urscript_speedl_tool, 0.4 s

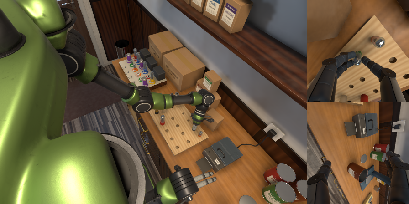R 177 789 135, 64 73 24, 69 -68 26, 126, tips 0 -75 146, 12 74 147, -12 74 147. L 244 933 496, 4 100 9, -39 10 -92, 13, tips 0 16 146, 12 -13 147, -12 -15 147. Base. Camera 996, -2 81 59, 100 2 0

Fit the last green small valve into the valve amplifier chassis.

speedl(in_tool([0.000, 0.000, 0.000, 0.00, 0.00, 0.00]), a=5) # right
rq_move(0) # right
set_thumb([0.000, 0.000, 0.000]) # right
set_index([0.000, 0.000, 0.000]) # right
set_middle([0.000, 0.000, 0.000]) # right
speedl(in_tool([0.001, -0.001, -0.017, 0.02, 0.01, 0.00]), a=5) # left
rq_move(255) # left
set_thumb([0.000, -0.065, -0.041]) # left
set_index([0.000, 0.050, -0.028]) # left
set_middle([0.000, 0.049, -0.028]) # left
set_base([0.000, 0.000, 0.000])
